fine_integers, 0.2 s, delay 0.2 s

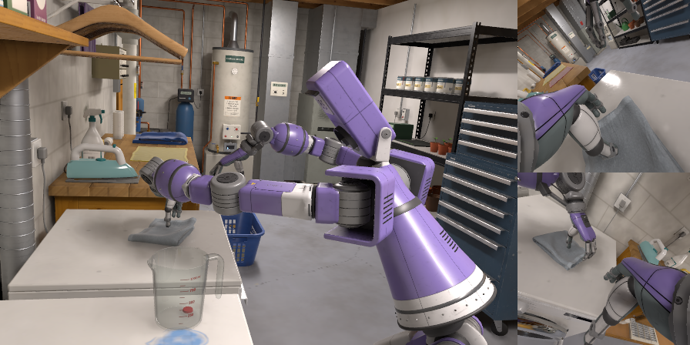R 630 -40 143, 0 0 -100, 84 54 0, 96, tips 15 -12 123, 21 103 125, 3 107 125, -13 107 122. L 707 159 44, 3 -9 -100, -41 91 -9, 63, tips 15 -8 124, 21 -86 125, 4 -86 125, -13 -86 122. Camera -287 1170 529, 54 -82 -21, -83 -56 7
63017,-3976,14260,15057,27547,-11,9600,1524,-1201,12309,2072,10309,12507,346,10653,12535,-1256,10700,12179,70664,15883,4429,-6561,30569,-1422,6282,1509,-780,12412,2117,-8563,12487,391,-8560,12476,-1259,-8558,12182

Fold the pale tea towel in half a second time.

63006,-3966,14267,15055,27547,-11,9600,1519,-1183,12302,2083,10581,12403,350,10672,12533,-1250,10637,12182,71553,13456,8477,-6522,30421,-2349,6328,1512,-731,12415,2114,-8621,12503,452,-8617,12505,-1241,-8575,12191
